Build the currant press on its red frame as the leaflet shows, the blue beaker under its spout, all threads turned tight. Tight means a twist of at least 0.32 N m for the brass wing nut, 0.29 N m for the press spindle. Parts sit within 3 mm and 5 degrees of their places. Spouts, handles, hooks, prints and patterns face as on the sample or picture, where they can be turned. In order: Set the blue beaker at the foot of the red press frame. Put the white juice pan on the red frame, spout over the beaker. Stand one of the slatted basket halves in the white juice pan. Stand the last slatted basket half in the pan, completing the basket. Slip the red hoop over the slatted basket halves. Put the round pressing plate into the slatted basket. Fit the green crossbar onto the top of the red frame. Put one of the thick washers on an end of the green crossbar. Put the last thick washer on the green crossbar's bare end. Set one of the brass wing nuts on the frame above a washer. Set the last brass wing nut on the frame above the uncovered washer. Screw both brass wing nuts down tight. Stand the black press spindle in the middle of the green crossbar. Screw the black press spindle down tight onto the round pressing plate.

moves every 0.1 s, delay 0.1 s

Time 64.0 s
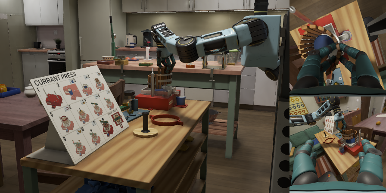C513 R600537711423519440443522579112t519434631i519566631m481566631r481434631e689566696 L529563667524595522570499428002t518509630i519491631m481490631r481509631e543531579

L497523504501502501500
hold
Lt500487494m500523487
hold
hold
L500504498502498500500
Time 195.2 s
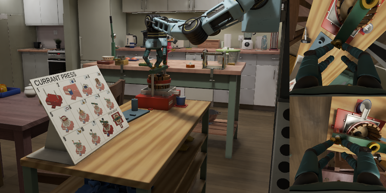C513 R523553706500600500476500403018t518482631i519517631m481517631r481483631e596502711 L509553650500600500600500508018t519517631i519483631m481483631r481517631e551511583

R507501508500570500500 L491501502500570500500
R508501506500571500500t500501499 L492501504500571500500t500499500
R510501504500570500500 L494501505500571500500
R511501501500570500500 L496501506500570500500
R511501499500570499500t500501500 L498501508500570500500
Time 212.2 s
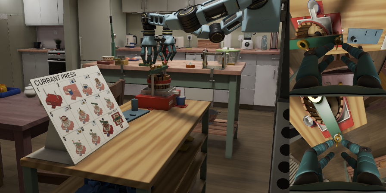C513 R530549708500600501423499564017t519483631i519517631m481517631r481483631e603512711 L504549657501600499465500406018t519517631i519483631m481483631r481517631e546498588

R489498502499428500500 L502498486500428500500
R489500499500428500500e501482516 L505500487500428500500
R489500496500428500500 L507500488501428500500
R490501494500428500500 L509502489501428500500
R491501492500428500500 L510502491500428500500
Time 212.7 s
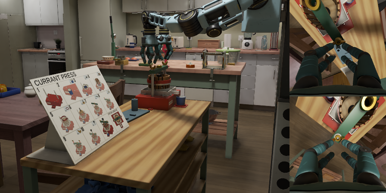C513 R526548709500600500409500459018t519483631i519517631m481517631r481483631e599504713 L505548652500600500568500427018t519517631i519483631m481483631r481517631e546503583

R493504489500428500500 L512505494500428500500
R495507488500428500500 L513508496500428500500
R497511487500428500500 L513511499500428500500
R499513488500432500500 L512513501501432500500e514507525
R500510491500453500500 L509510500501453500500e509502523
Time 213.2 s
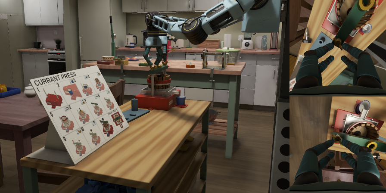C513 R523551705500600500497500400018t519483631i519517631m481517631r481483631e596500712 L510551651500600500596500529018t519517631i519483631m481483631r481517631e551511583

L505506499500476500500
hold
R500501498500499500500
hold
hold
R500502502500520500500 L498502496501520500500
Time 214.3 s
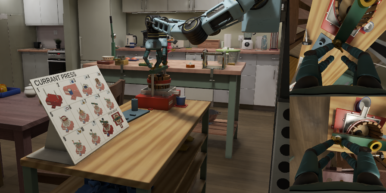C513 R523553706500600500472500404018t519483631i519517631m481517631r481483631e597502712 L509553651500600499600500505018t519517631i519483631m481483631r481517631e550511582

R507501505500557500500e515507514 L493501501500557499500
R507501505500557500500e515506514 L494501503501557500500
R508501503500558499500 L495501504501557500500
R509501502500558499500 L496501504501558500500
R509501500500558500500t501501500 L497501505500558500500t500499499
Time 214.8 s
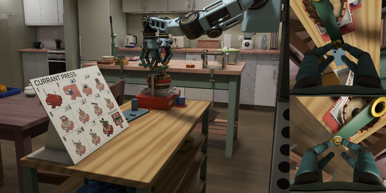C513 R526553709500600500408500460020t518482631i519518631m481517631r481483631e600505713 L505553652500600500567499426018t519517631i519483631m481483631r481517631e547505583

R509501499500556500500i500497500 L499501506500555500500
R498500498500486500500t502502500i500497499 L503501495500485500500
R495500499i500496499 L504500492501466500500
hold
Ri500497499
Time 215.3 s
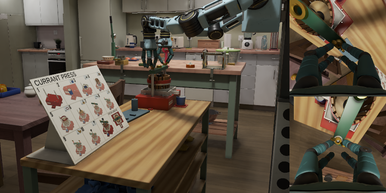C513 R527553709500600500401500488018t519484631i519518631m481517631r481483631e601507713 L505553653500600499543499410018t519517631i519483631m481483631r481517631e547504584

Rt500499500i500499500 L502501498
R501501498500503500500t499499500i500501500 L502501499500503500500
R502501499500511500500 L501501500500511500500
R503501499500518500500 L500501500500518500500
R504501498500523499500 L500501500501522500500
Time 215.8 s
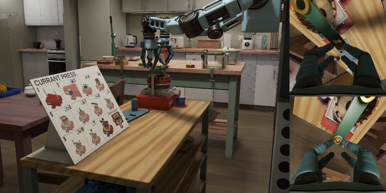C513 R527553709500600500401500487017t519483631i519517631m481517631r481483631e601507713 L504553653500600499544499410017t519517631i519483631m481483631r481517631e547504585

R504502498500521499500 L501501500501521500500
hold
L501501499500506500500t500500501
R501501499500502500500t501501500
hold
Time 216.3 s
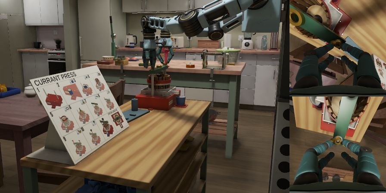C513 R528553709500600500401500511020t517483631i519518631m481517631r481483631e601508713 L504554654500600500520500402017t519517631i519483631m481483631r481517631e547503585

Rt502501500i500498500
Lt499500500
R500502499501504500500i500497500
R502502499501514500500t502501499
R504502498500524499500i500496499
R505502498500530499500
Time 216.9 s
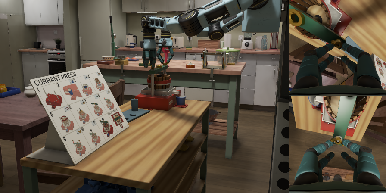C513 R529553709500600500401499516021t518482632i519519632m481517631r481483631e602509713 L504553654500600500520500402018t518517631i519483631m481483631r481517631e547502586

R505502498500532500500i500495499
R505502497500532500500 Lt500500499
R504502497500529499500t503502499i500494498
R503502498500519499500t503503499i500493498
hold
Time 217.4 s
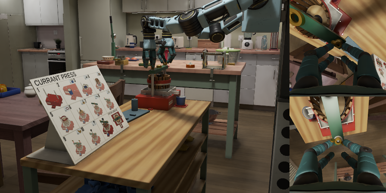C513 R530553708500600500417500556022t517481631i519520632m481517631r481483631e603512711 L504554654500600500520500402018t519517631i519483631m481483631r481517631e547502586

Rt504504499i500492498 L502500497
Lt500499500
hold
Rt504505499i500491498 L502501498501506500500
Rt505505499i500490497 L501501501501523500500
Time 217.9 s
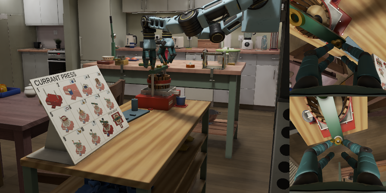C513 R530553708500600500420500561022t517481631i519519632m481517631r481483631e603512711 L504553654500600500520500402018t519517631i519483631m481483631r481517631e547503586

L501501504500539500500
L502500505500549500500
Rt505505498i500489496 L504500506500552500500t499499501
Rt505506498i500488496 L505500505501553500500
L506501505501553500500
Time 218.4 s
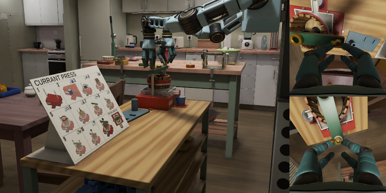C513 R531553708500600500420500560022t518482632i519520632m481517631r481483631e603512711 L504554657500600500466500406018t519517631i519483631m481483631r481517631e547500588

Rt505506498i500487496 L507501504500553500500
L508501503500553500500
Ri500486496 L509501502500553500500
Rt505506497i500486495 L509501501501548500500t498499499
R501500499500500500500t505507497i500485495 L502501497500498500500i500503499
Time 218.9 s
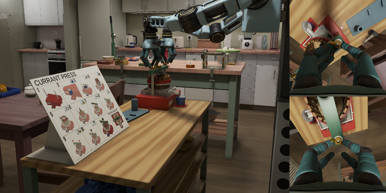C513 R531553708500600500420500560022t518482632i519520632m481517631r481483631e603512711 L507553659500600500408500460019t519517632i519481632m481483631r481517631e546499589

hold
Ri500484495 Lt498500499i500504498
Li500504499
Ri500483494
Rt504508497
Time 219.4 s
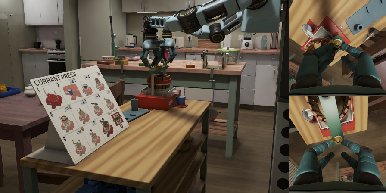C513 R531553708500600500418500558021t519482631i519519632m481517631r481483631e604512711 L506554659500600499409500458017t518516630i519483631m481483631r481517631e547499589

L504500498501506500500
Ri500482494 L505499500502514500500t500501500
Ri500482493 L506499500502521500500t500501501
Ri500481493 L506500500501523500500t500500501
L505500499500518500500
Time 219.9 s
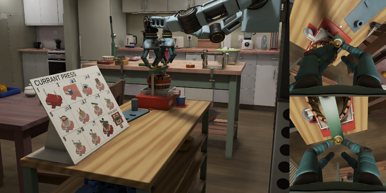C513 R531553708500600500418500558021t519482631i519519632m481517631r481483631e604512711 L507553659500600501403500474019t519518631i519483631m481483631r481517631e546500588

Ri500480493 L504500499500511500500
Rt504509498 Lt498499500
Rt503509497i500480492
Ri500479492
R500500498500503500500 L503501498501501500500
R498500499500488500500i500479491 L501500497501486500500t497499499
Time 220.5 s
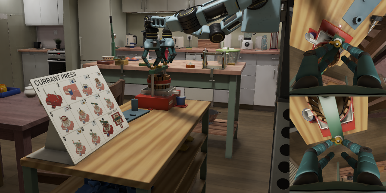C513 R531553708500600500418500558021t519482631i519519632m481517631r481483631e604512711 L508553660500600500401500485020t520518632i519482632m481483631r481517631e546500588

R496499501500468500500i500478491 L498499496501466500500i500505498
R495494501500465500500t503509497 L497493496501463499500t497498499
R497486500t502508497 L499485497501474499500
R508477505499495503500t500507498 L502480497503475500500i500499500
R522470514499505508500i500489494 L505482496505466501500t500499500i500497501
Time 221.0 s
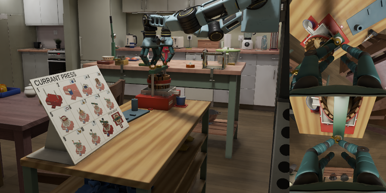C513 R529550709499600500404499527000t522488629i519505627m481517631r481483631e602509712 L506550660500600501414501449014t517516631i519486630m481483631r481517631e546499588

R536470525498511516500t498497501i500509504 L505486495507453501500t502501500e502499506
R544469532497516524500t498494502i500514506 L504489495509446500500
R549468535493522530500t498494502i500514506 L503492495510443499500
R551468535489526532500t498496501i500509503 L503493495511442497500
R551467533483527529500 L503494494511442495500
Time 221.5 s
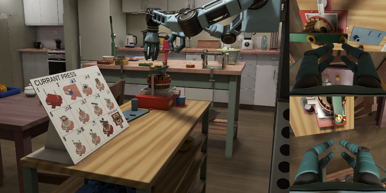C513 R546536722467594498417472548014t520484631i519514631m481517631r481483631e626514727 L507544659494599511472509404017t518517631i519483631m481483631r481517631e546503581

R551466531478527524500i500502500e600500501 L503494495512443494500
R552467530473526516500 L502495494512443492500
R553469530470524507500 L501496495512443491500
R553473527472520501500 L501496495513443489500
R552476522475515499500 L502495496513443488500
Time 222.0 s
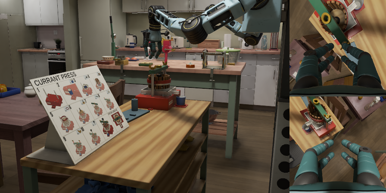C513 R569521736438577485453479585017t519483631i519517631m481517631r481483631e663516727 L508541657490597521558523422018t519517631i519483631m481483631r481517631e549511577

R544482516482510498500 L502495495513444487500
R534486510488507499500 L503494495513445486500
R521492505 L503493494512447485500
L502492493512450485500
L502492493510459486500
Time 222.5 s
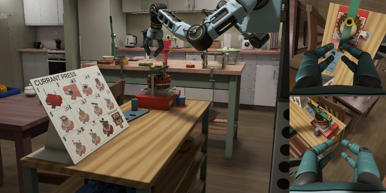C513 R585514743436573477464498593017t519483631i519517631m481517631r481483631e670520721 L508537656488594531599514497018t519517631i519483631m481483631r481517631e555518577

L501494494508469489500
L502496495504481493500
L501499497502491497500
L501500498
hold
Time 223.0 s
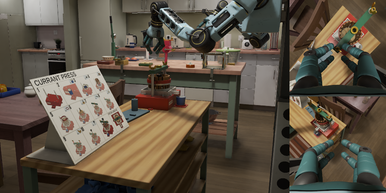C513 R585514743436573477464499593017t519483631i519517631m481517631r481483631e671520721 L509534655487593534594500535018t519517631i519483631m481483631r481517631e558522579

hold
L491502493500497501500t500507500i500493500m500493500r500507500
L481504487499493502500
L468511480499484504500
L461518475500477506500
L460522474501469509500
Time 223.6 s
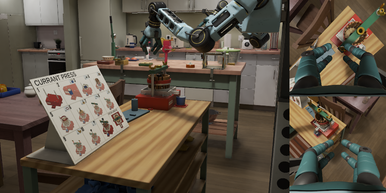C513 R585514743436573477464499593017t519483631i519517631m481517631r481483631e671520721 L503535652482593532591503542030t519523631i519477631m481477631r481523631e557521578

L463522476501465510500
L468521478501463510500e505500512
L469521480502463510500
L469521479503464510500
L467523478503465509500
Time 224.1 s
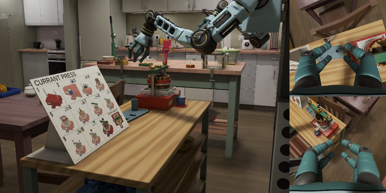C513 R585514743436573477464499593017t519483631i519517631m481517631r481483631e671520721 L485544642457589517557512582031t519524631i519476631m481476631r481524631e559523576

L463526477503468508500
L461528477503471507500
L467526481502479506500
L476520486502487505500
L487512492501494503500
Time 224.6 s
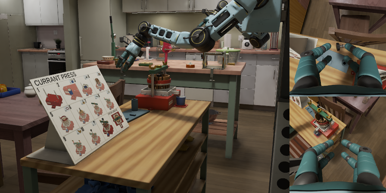C513 R585514743436573477464499593017t519483631i519517631m481517631r481483631e671520721 L469555632444583497512512599031t519524631i519476631m481476631r481524631e558520581

hold
L500503498
hold
hold
hold
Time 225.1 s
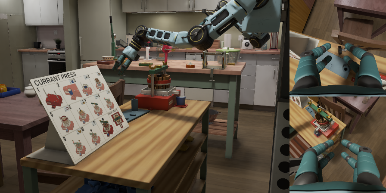C513 R585514743436573477464499593017t519483631i519517631m481517631r481483631e671520721 L465558631442581494506512599031t519524631i519476631m481476631r481524631e557519582

hold
R500501498 L501503498
R500506498e500506501 L501507498e499500513
R500513498e500513501 L501514498e499507514
R499520498e500520501 L501521498e499514514
R499526498e501524499 L501528499e500517515
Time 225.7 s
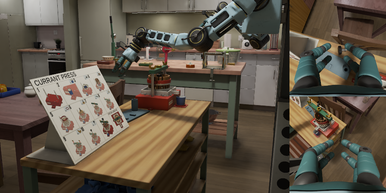C513 R585517743436573477464499593017t519483631i519517631m481517631r481483631e671522721 L465561630442581494506512599031t519524631i519476631m481476631r481524631e556520582

R499529498e501526498 L501531499e500519515
R500530498e501526498 L501531499e501519515
R500526498e501524500 L502526498e500519514
R500524498e501523501 L502525498e500518514
R500522498e500522502 L501523498e500518514
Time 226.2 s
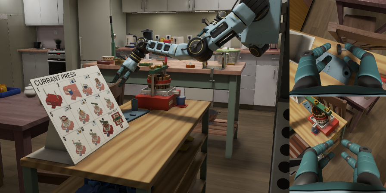C513 R585530743436573477464499593017t519483631i519517631m481517631r481483631e671533720 L465573631442581494507512599031t519524631i519476631m481476631r481524631e557531582

R500523498e500523501 L501525498e500518514
R500524498e500523501 L501525498e500518514
R500523498e500523501 L501524498e500518514
R500524498e500523501 L501525498e500518514
R500523498e500523501 L501525499e500518514
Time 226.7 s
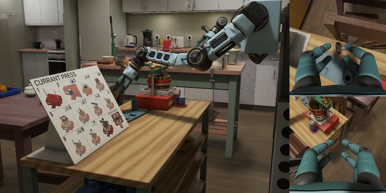C513 R585540743436573477464499593017t519483631i519517631m481517631r481483631e671544720 L465584630442581494507512599031t519524631i519476631m481476631r481524631e557542582

R499523498e500523501 L501525499e500518513
R499523498e500523501 L501524499e499518513
R499523498e500523501 L501524498e500518513
R500520498e500522502 L501521498e499518513
R500514498e499518504 L501515498e499515512
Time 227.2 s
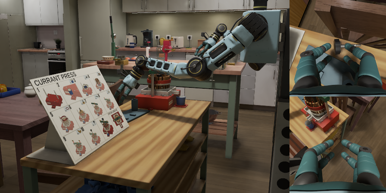C513 R585551743436573477464499593017t519483631i519517631m481517631r481483631e671554720 L465594631442581494506512599031t519524631i519476631m481476631r481524631e557552582

R500507498 L501508498
hold
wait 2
L501502499
hold
L500503499
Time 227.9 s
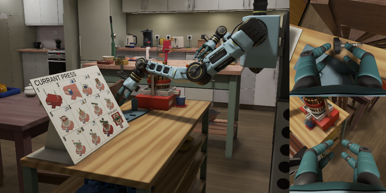C513 R585553743436573477464499593017t519483631i519517631m481517631r481483631e671559721 L465597630442581494507512599031t519524631i519476631m481476631r481524631e556557582

L496507496500499500500
L492512494
L490515494
L490516496
L491515497
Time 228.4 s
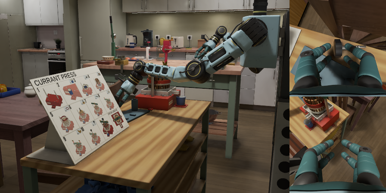C513 R585553743436573477464499593017t519483631i519517631m481517631r481483631e671559721 L462601629442581494506512599031t519524631i519476631m481476631r481524631e555556583

L493513498
L496509498
hold
hold
hold
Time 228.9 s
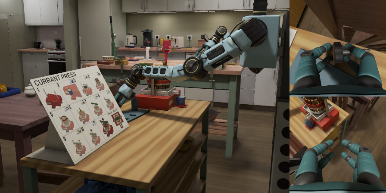C513 R585553743436573477464499593017t519483631i519517631m481517631r481483631e671559721 L459605629442581494506512599031t519524631i519476631m481476631r481524631e553552586

Lt500496500i500504500m500505500r500495500
hold
Lt500496500i500504500r500495500
Lt500496500i500504500m500504500r500495500
Lt500496500i500504500m500504500r500495500
Lt500496500i500504500m500504500r500495500
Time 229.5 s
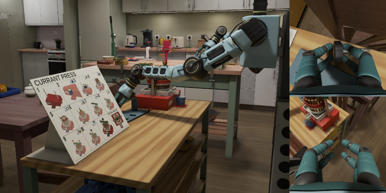C513 R585553743436573477464499593017t519483631i519517631m481517631r481483631e671559721 L459605629442581494506512599021t519519631i519481631m481481631r481518631e553552586

Lt500501500i500500501m500501500r500499500
Lt500488495i500519492m500519492r500481492
Lt500477489i500535480m500535480r500466480
Lt500470483i500542469m500543469r500458468
Lt500472484i500541470r500459469
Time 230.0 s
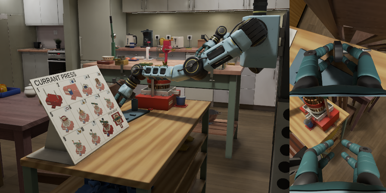C513 R585553743436573477464499593017t519483631i519517631m481517631r481483631e671559721 L459605629442581494506512599015t519516630i519484630m481484631r481514631e553552586

Lr500460470
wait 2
L501500498
R500496498e500497500 L501497498e501491511
R500490498e500490500 L502491499e501485511
R500483498e500483500 L502483499e501477511
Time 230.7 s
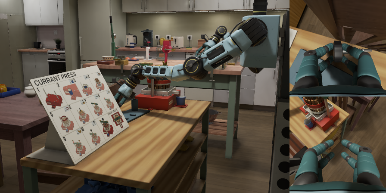C513 R585552743436573477464499593017t519483631i519517631m481517631r481483631e671559721 L459604629442581494506512599015t519515629i519484630m481484630r481514630e553552586

R500476498e500477501 L502476498e501472511
R500470498e499473502 L502470498e501470511
R500468498e499471503 L502469498e501469511
R500471498e500472502 L502472498e501469512
R499474498e501474501 L501475498e501469513
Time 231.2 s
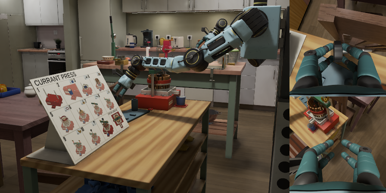C513 R585541743436573477464499593017t519483631i519517631m481517631r481483631e670549722 L459592629442581494506512599015t519515629i519484630m481484630r481514630e553543585

R499475498e500475500 L501476499e501470513
R500476498e500476500 L501477499e501470513
R500476498e500476500 L502477499e501470513
R500476498e501476499 L502477498e501470513
R500476498e501475499 L502477498e501469513
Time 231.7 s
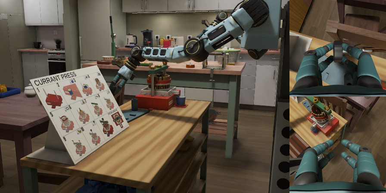C513 R585529743436573477464499593017t519483631i519517631m481517631r481483631e670537722 L459581629442581494506512599015t519515629i519484630m481484630r481514630e553532585

R500476498e501475500 L501476498e501468513
R499476498e500475500 L501477498e501469513
R499476498e500475500 L501477498e501469513
R499476498e500475500 L502477498e501469513
R500478498e501476498 L502479498e501468514
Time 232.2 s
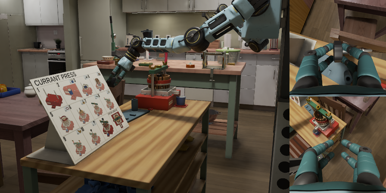C513 R585518743436573477464499593017t519483631i519517631m481517631r481483631e670526722 L459570629442581494506512599015t519515629i519484630m481484630r481514630e553520585

R500484498e502480497 L502485498e501471515
Lt500474486i500541469m500542469r500461471
L502498498
hold
R500499498
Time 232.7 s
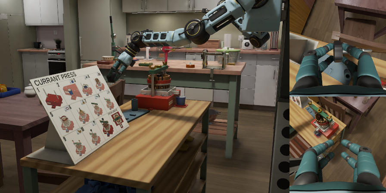C513 R585514743436573477464499593017t519483631i519517631m481517631r481483631e671519721 L459565629442581494506512599015t519515629i519484630m481484630r481514630e553512585

hold
hold
L507495504499502500500
L513488510496504500500
L521478518492508501500
